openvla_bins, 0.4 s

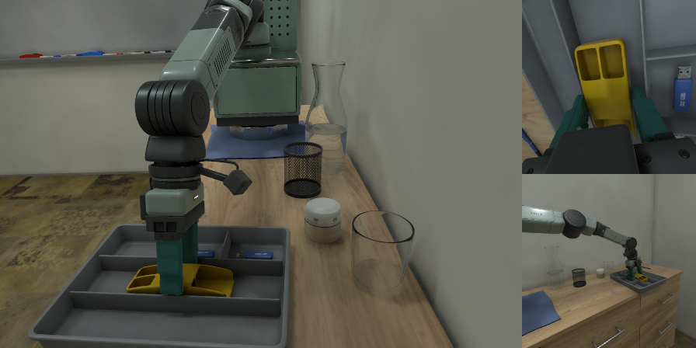R -111 137 494, 0 99 14, 11 -14 98, 56. Camera 361, -4 -91 -41

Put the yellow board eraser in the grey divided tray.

128 129 128 128 128 128 192
